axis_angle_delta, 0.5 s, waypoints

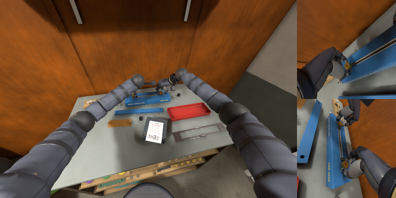R 714 -98 71, 19 -4 -98, 40 92 4, 14, tips 16 27 124, 15 68 125, 6 43 66, -9 40 58, -22 39 53. L 681 106 73, 0 20 -98, -96 -26 -5, 14, tips 14 -27 124, 15 -68 126, 7 -44 66, -10 -41 58, -22 -41 53. Base. Head 0 43. Camera 134 -1 547, 73 0 -68, 0 -100 0

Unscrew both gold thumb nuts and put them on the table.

right position: 0.0 0.1 0.0; rotation: 0.00 -0.01 -1.00 48.5; gripper: 1.6; thumb: 0.0 -0.2 0.0; index: 0.0 0.1 0.0; middle: 0.0 0.0 0.2; ring: 0.0 0.0 0.2; little: 0.1 0.0 0.2
left position: -0.1 0.2 0.0; rotation: 0.00 0.00 -1.00 48.5; gripper: 1.8; thumb: 0.1 0.3 0.0; index: 0.0 -0.3 -0.1; middle: 0.0 0.0 0.7; ring: 0.0 0.1 0.4; little: 0.1 0.2 0.6
base: 0.0 0.0 0.0
head: 0.1 0.0
